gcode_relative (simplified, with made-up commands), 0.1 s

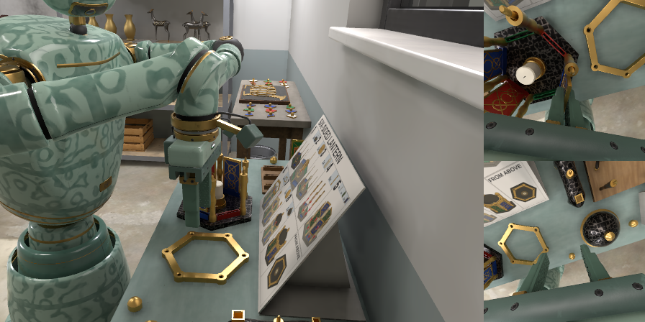R 539 -333 222, 1 0 -100, 3 -100 0, 52. L 431 -20 122, 0 0 -100, -35 -94 0, 4. Base. Camera 709 -824 516, -19 91 -38, 98 22 3

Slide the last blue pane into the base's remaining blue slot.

T2 G91 G1 X0.1 Y0.1 Z-1.3 A0.0 B0.0 C-0.5 S0.4
